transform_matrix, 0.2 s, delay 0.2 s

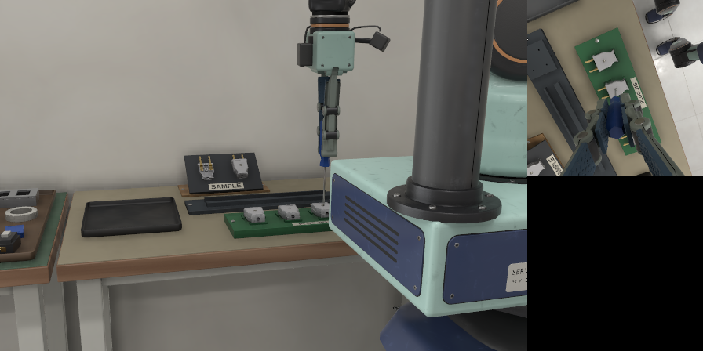R 420 46 990, -1 -1 -100, -99 14 1, 16. Base. Camera -486 393 1179, 94 -24 -25, -25 -97 1
matrix: -0.136 -0.991 -0.009 0.420 -0.991 0.137 -0.014 0.046 0.015 0.007 -1.000 0.990; gripper: 0.016
base: 0.000 0.000 0.000

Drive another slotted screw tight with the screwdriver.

matrix: 0.666 -0.746 -0.003 0.422 -0.745 -0.666 -0.020 0.047 0.012 0.016 -1.000 0.991; gripper: 0.000
